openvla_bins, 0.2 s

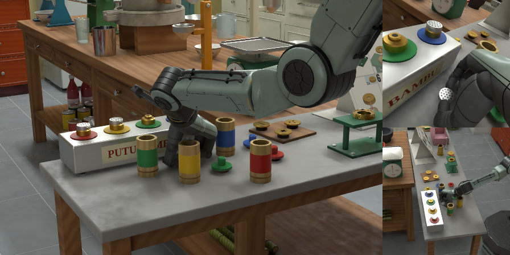R -21 79 1468, -22 85 48, 65 -24 72, 14, tips 22 32 129, 23 77 131, 8 52 90, -13 48 80. Camera 520, -2 -95 -30

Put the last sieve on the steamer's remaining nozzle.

128 128 128 128 128 128 27 128 129 127 128 128 128 128 128 126 128 128 126
